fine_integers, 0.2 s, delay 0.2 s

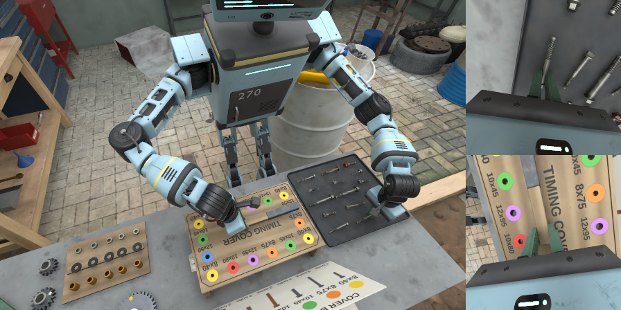R 526 -239 135, 1 39 -92, 100 -1 1, 21. L 614 243 18, -1 2 -100, -100 -8 1, 9. Base. Camera 806 -358 838, -61 20 -77, 34 94 -2
52605,-23883,13515,-20110,-20023,-4093,2090,61444,24321,1811,-23047,21302,309,861,0,0,0

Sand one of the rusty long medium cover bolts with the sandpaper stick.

52608,-23884,13469,-20128,-20033,-4081,40,61433,24292,1529,-22950,21343,271,2061,11,-1,-3
